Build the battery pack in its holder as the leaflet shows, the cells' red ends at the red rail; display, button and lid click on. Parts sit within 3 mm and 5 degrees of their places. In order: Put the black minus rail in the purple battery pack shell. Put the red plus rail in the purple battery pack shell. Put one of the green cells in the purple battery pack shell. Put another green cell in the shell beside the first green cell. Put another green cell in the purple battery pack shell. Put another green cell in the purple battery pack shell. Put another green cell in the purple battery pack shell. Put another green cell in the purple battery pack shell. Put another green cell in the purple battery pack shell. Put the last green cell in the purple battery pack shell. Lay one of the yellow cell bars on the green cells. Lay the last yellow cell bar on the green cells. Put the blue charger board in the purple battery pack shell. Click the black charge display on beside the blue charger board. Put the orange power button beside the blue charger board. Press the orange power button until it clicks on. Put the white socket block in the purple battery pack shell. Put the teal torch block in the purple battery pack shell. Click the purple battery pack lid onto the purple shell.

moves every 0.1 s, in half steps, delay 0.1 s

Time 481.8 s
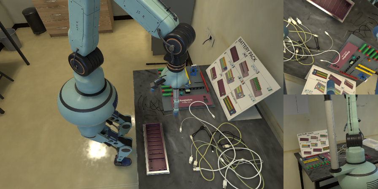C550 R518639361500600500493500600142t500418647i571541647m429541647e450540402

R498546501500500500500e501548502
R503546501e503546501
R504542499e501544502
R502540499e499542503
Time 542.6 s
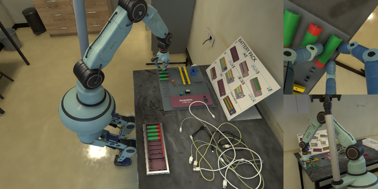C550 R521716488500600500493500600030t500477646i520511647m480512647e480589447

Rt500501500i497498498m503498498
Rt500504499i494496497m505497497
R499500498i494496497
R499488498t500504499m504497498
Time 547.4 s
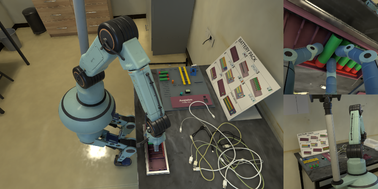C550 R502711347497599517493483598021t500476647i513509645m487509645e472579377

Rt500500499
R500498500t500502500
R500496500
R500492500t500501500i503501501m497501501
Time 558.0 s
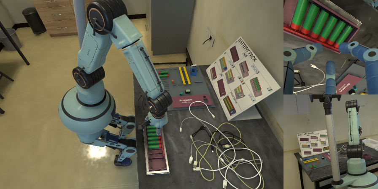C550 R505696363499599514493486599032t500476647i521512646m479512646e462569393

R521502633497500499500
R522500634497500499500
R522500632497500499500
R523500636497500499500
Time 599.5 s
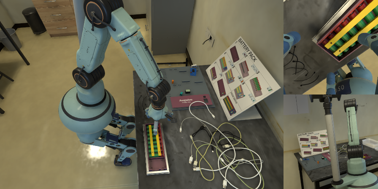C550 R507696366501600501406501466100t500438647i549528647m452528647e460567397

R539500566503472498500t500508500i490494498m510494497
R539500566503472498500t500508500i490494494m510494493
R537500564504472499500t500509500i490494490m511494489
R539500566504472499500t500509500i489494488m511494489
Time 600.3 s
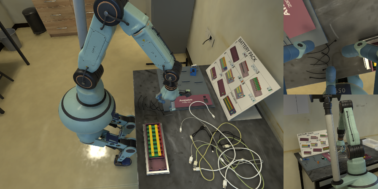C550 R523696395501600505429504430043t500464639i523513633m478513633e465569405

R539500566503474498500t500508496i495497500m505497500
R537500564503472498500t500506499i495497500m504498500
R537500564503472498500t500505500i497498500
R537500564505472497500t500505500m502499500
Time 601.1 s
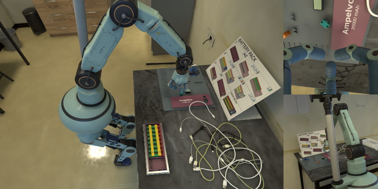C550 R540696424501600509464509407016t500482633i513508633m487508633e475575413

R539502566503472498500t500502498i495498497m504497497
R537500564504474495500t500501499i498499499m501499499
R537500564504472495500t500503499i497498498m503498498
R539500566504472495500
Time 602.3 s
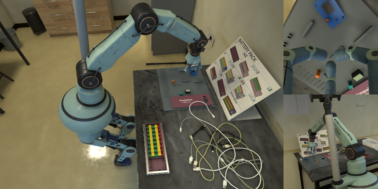C550 R565701466500599515526514405013t500485633i513507633m487507633e492594430

R528562549502480496500
R519546533502486496500
R510530519503492498500
R506514508502496499500
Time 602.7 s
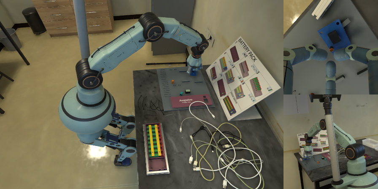C550 R570712476500599516539515409013t500485633i513507633m487507633e499607436

hold
hold
hold
R499510498501500502500
R499522496
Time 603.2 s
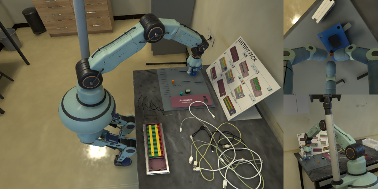C550 R570713476500599517540515410013t500485633i513507633m487507633e500609437

R501524497501498502500
R501518502
R499510503
hold
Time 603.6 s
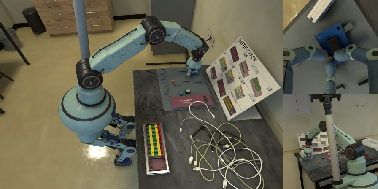C550 R570717476499598517541516410013t500485633i513507633m487507633e502612437

Rt500499500
hold
Rt500505500i496497500m504497500
Rt500505500
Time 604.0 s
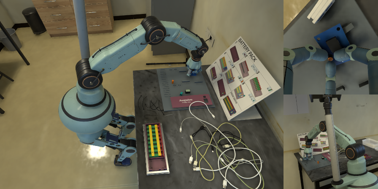C550 R570718476499598517541516410013t500485633i512507632m487507633e502612437

Rt500505500i496497500m504497500
Rt500499500i496497500m505498500
R500502500t500501499i499499499m502499498
Rt500503498i496498497m504498496
Rt500505497i495498496m505497495
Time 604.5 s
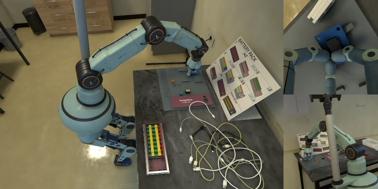C550 R570718476499598517541516410005t500489633i509505633m491505633e502612437

hold
Ri496497497
hold
Rm504498497
hold
R500498500
R500486500
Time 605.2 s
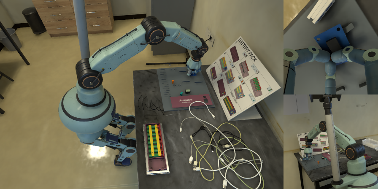C550 R570718476499598517541516410003t500490632i508505632m492505632e502612437

R500470500
R498446494
R493430483499496498500
R482430459498486497500
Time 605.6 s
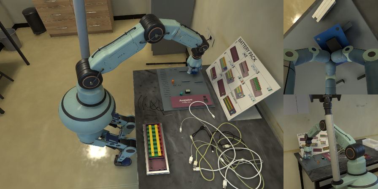C550 R570711476499598517541516410003t500490632i508505632m492505632e500608436

R472442432495478496500
R462466406494470494500
R454486384492464496500
R448496371489458495500
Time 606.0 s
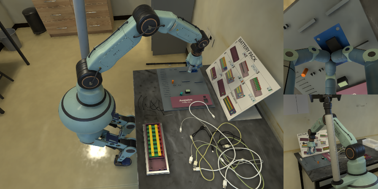C550 R565700462501599515555512417003t500490632i508505632m492505632e493594429

R447498369489458495500
R447500372489458495500
R447500372489458495500
R446500368489458498500
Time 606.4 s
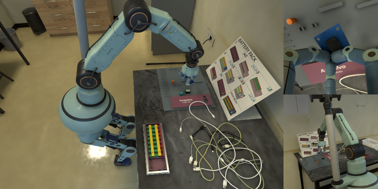C550 R553699434502600508578504437003t500490632i508505632m492505632e485583418

R446500368489458498500
R448500371489460498500
R447500369487458499500
R448500371487458499500
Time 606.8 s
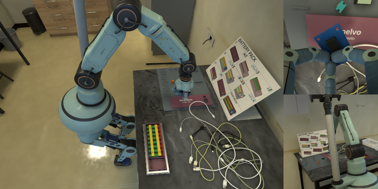C550 R542699406504600502593497464003t500490632i508505632m492505632e477576408

R447500369487458499500
R447500369487458502500
R448500371487460502500
R448502371487460502500
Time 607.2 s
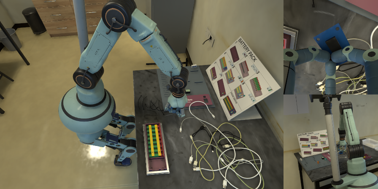C550 R531699378505600495600495495003t500490632i508505632m492505632e471573400

R446502368488458503500
R448500371488460503500m503497498
R449502368486460504500
R450506370486460504500
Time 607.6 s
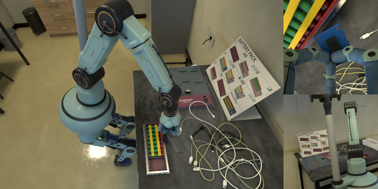C550 R519699350507599489596496526003t500490632i508505632m492505632e468572391

R452514376486460504500
R458528396488468503500
R467540417491476504500
R479538447492484503500
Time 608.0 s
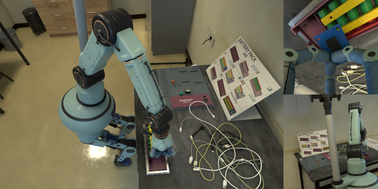C550 R508703322508598482584502554003t500490632i508505632m491504632e469577377

R491526472494492502500
R498512489
hold
R500502500
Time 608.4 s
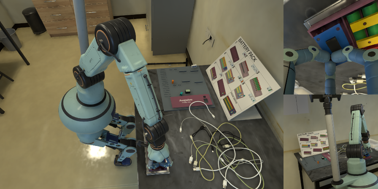C550 R506708316508598480581505558003t500490632i508505632m491504632e470579374

hold
hold
R500504500
R499510498501502497500
R499512498
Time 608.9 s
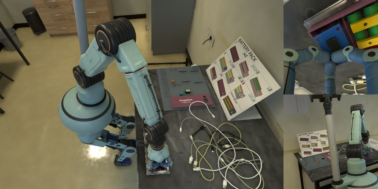C550 R506708316508598480581505558003t500490632i508505632m491504632e470580374

R499510498502502499500
R500510500
R500512500
R501512502
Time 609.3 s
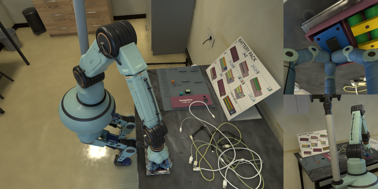C550 R506711316509598480582504557003t500490632i508505632m491504632e471581373

R501510502
R500508500
R500508500
R500508500
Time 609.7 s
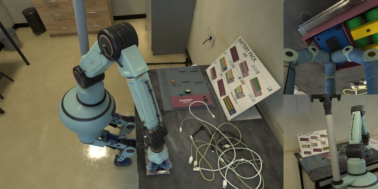C550 R506713316509598480582504557003t500490632i508505632m491504632e472582372

R500508500
R500500500
hold
hold
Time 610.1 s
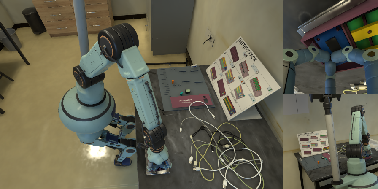C550 R506713316509598480582504557003t500490632i508505632m491504632e472582371

hold
hold
hold
Rt500502499i497498498m502498499
Rt500501500i499499500m501500500
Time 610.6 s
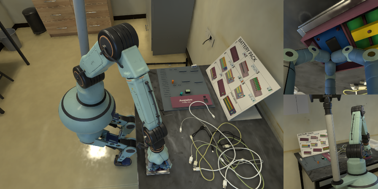C550 R506713316509598480582504557003t500490632i508505632m491504632e472582372

Rt500498500i501501500m499501500
Rt500497500i503502500m497502500
R500500500t500498499
Rm498501500
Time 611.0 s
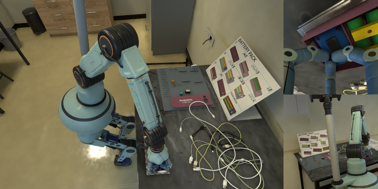C550 R506713316509598480582504557006t500488632i509505632m490505632e472582372

Rt500499500
R500500500m499500500
R500498500
R500494500t500498501i502502501
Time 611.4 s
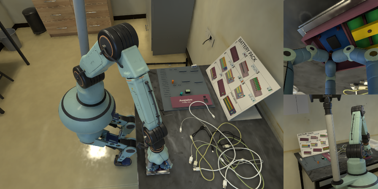C550 R506713316509598481582504557009t500487632i510506631m489506632e472582372

R500486500t500499500
R500474500
R500466500
R500462500m500501500
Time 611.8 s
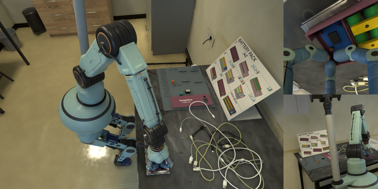C550 R506709316509598480582504557011t500486632i512507632m488506632e470581373

R500466500
R500482500
Rt500500501
R500500500
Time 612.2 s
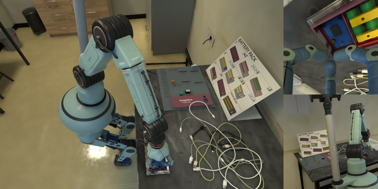C550 R506704316509598480582504557011t500486632i512507632m488507632e468577376

R500500500
Rt500499501i501500501m499501501
Rt500489508i510505509m490506509
Rt500469516i530517517m470517517
Rt500447514i543525515m457525515
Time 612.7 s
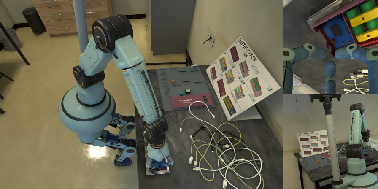C550 R506704316509598480582504557025t500479639i518510638m482511638e468577376

Rt500451505i547527504m452527504
Rt500466497i532519497
Rt500483496
hold
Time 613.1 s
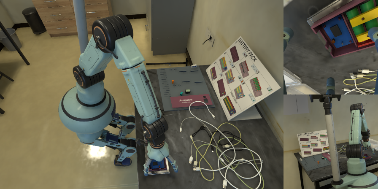C550 R506704316509598480582504557142t500421647i569540647m431540647e468577376

hold
Rt500499500i501500500
R502494503t500513501i490494500m510494500
R505482511500498500500t500514500
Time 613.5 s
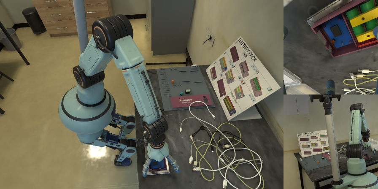C550 R506703316509598480582504557142t500418646i571541647m430540647e468577376

R511470524500496500500t500511500i491494500m509495500
R519462540501496502500t500506499i491495499m509495499
R525468556502494503500t500505500i490494500m509495500
R529484565502492503500t500505500i490494500m509495500
